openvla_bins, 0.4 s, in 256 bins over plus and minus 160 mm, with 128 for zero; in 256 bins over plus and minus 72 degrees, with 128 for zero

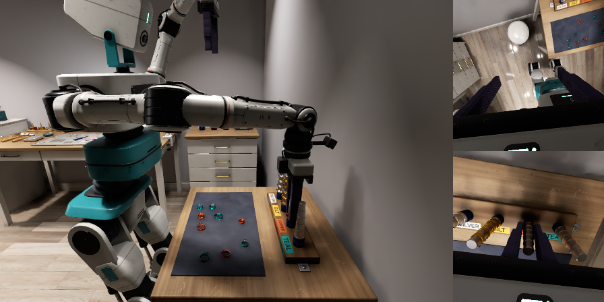R 179 167 630, 2 95 32, -3 32 -95, 25. L -56 -391 885, 2 95 31, -12 31 -94, 128. Base. Camera 420, -2 -95 -31

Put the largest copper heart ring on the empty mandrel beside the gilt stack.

128 128 128 128 128 128 73 128 128 128 128 128 128 255 128 128 128
